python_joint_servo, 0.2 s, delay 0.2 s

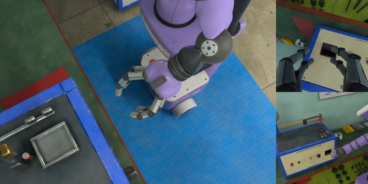R joints -29 4 35 122 -60 56 -3, 403 279 247, 72 -12 -68, -11 95 -28, 56, tips 18 -41 147, 18 32 147, -18 32 147, -18 -32 147. Torso joints 528. Camera 501 475 961, -17 -27 -95, -87 50 1
arm.servo_j([-0.499, 0.062, 0.614, 2.133, -1.056, 0.986, -0.056])
arm.gripper.move(0.056)
arm.move_thumb(0.018, -0.041, 0.147)
arm.move_index(0.018, 0.032, 0.147)
arm.move_middle(-0.018, 0.032, 0.147)
arm.move_ring(-0.018, -0.032, 0.147)
torso.move(0.528)

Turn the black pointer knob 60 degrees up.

arm.servo_j([-0.738, 0.398, 0.618, 2.083, -1.531, 1.322, 0.358])
arm.gripper.move(0.040)
arm.move_thumb(0.018, -0.033, 0.147)
arm.move_index(0.018, 0.029, 0.147)
arm.move_middle(-0.018, 0.029, 0.147)
arm.move_ring(-0.018, -0.029, 0.147)
